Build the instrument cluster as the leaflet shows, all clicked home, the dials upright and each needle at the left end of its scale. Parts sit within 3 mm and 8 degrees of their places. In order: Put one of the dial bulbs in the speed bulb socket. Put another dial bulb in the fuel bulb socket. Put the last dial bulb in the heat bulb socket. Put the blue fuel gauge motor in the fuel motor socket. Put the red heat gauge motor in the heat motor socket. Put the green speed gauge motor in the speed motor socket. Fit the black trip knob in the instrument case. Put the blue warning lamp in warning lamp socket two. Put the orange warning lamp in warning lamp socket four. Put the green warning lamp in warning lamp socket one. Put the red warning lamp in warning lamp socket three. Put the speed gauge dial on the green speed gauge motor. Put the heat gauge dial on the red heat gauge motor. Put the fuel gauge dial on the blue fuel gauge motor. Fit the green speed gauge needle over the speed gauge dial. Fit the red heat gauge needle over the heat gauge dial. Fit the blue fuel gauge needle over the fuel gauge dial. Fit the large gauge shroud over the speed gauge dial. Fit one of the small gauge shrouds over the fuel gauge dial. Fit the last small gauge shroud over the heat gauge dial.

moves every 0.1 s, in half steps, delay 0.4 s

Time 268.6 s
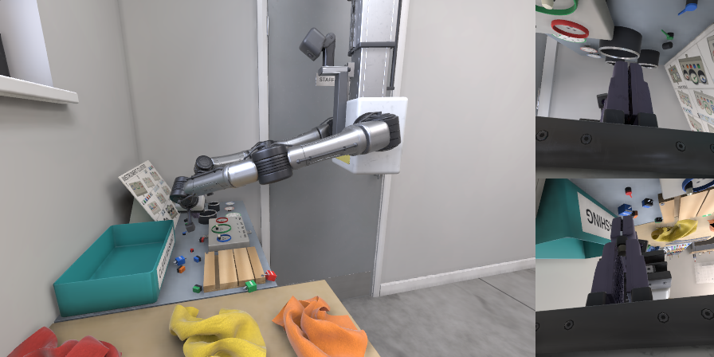C513 R430578479501571429600500501007e500536552 L430587476499571571400499499001e503529418

hold
hold
hold
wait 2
R504504504506498500500 L500498496
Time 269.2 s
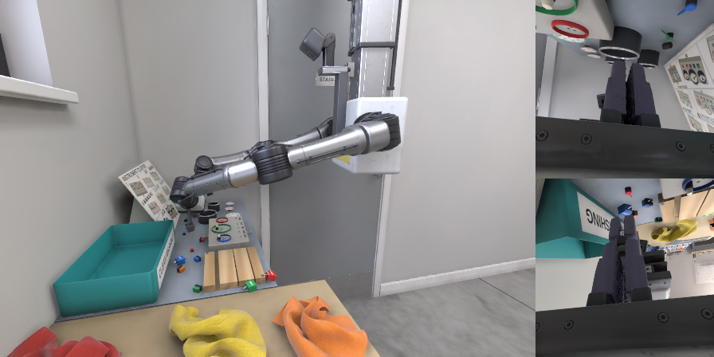C513 R430578479501571429600500501007e500536552 L429587476499571571400499499009e503529418

R513512515516494503500 L499496486
R530526532534490507500 L498494470500502504500
R550544554556484508500e490482555 L500490454497508512500
R561554565568478507500 L500492448490522525519
R561556565568478503500 L498494448483540543500
R546550550552482502500 L496498454475556556500
